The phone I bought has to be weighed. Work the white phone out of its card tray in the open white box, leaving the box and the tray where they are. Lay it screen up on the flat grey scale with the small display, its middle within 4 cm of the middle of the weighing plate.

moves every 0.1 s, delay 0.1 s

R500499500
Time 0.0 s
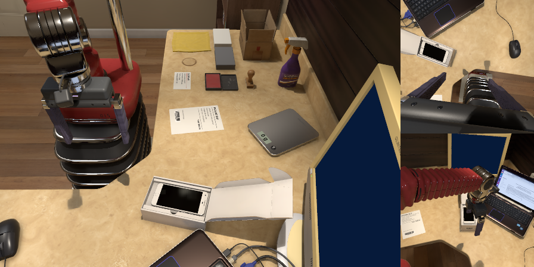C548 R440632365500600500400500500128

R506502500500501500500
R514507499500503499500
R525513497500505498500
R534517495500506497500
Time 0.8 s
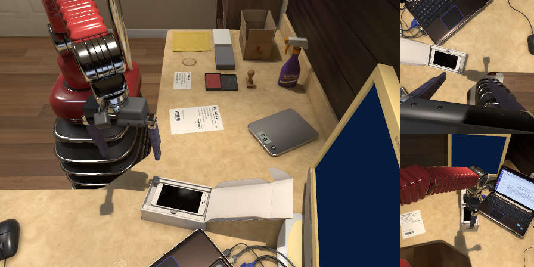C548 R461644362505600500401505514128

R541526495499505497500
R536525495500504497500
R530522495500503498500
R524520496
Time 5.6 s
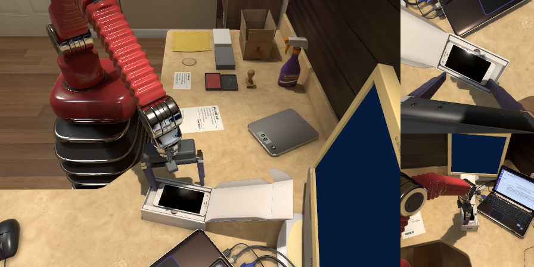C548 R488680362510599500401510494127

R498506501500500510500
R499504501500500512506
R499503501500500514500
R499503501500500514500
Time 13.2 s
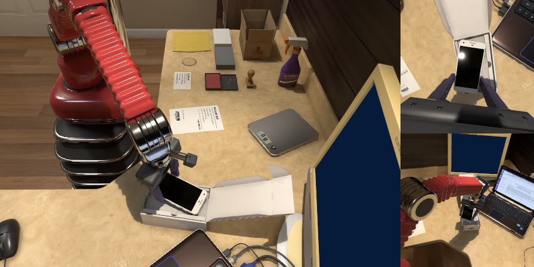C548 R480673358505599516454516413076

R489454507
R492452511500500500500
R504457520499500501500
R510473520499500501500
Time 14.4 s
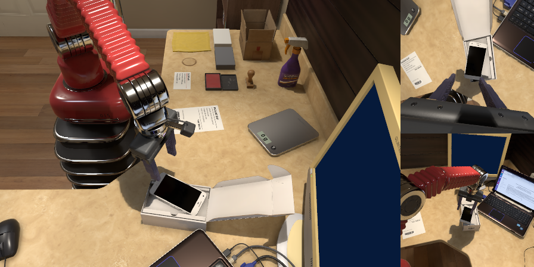C548 R479657362505599514454515413077

R501524490
R501518492500501499500
R501512494500500499500
R500506497
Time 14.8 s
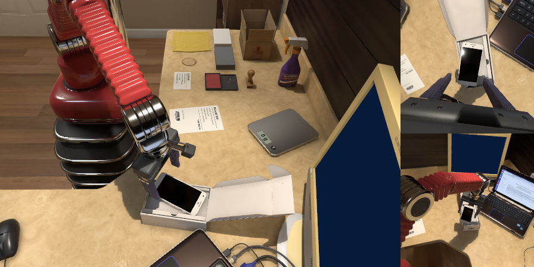C548 R479667358505599515453516413097

hold
hold
R500507501500500500497
R500514502501500500500
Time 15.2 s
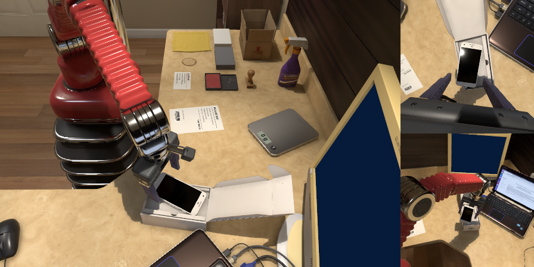C548 R479668357505599515453516413097

R501517503
R501515503
R501512502
R500508502
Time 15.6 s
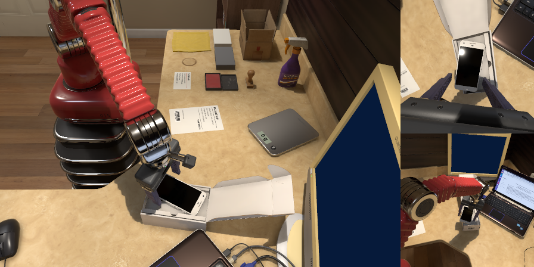C548 R480676358505599516453517413094

R500504502
hold
hold
R500499500500500500466
hold
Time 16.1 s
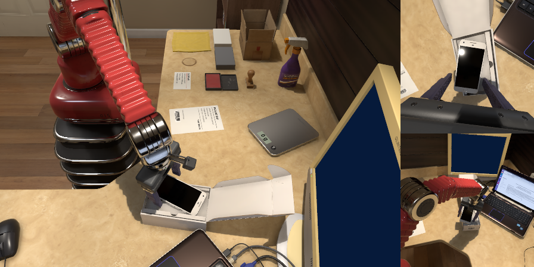C548 R480678359505599516453516413094

hold
hold
hold
R500498500
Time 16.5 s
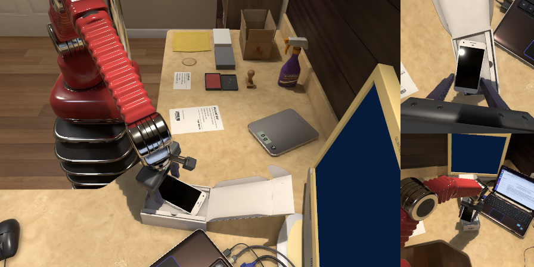C548 R480678359505599516453517413076

hold
hold
hold
hold
R497490501
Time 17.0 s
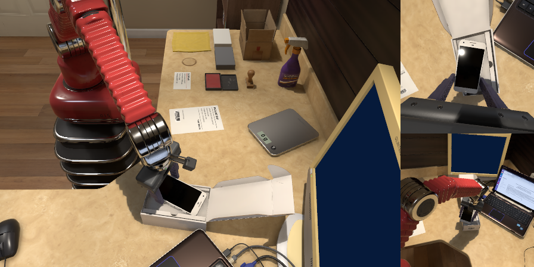C548 R480678359505599516453517413075

R494481501
R490469501
R488460503
R489452506
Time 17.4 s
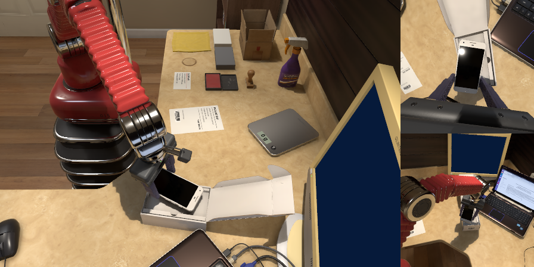C548 R477669359505599516453516413075

R493450511
R505456520499500501500
R518467529498500501500
R530483534
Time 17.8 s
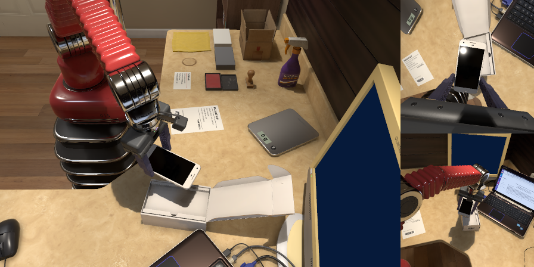C548 R476650366505599514453515413075

R537496535498500500500
R539505535
R540507534498500499500
R540509533498500499500
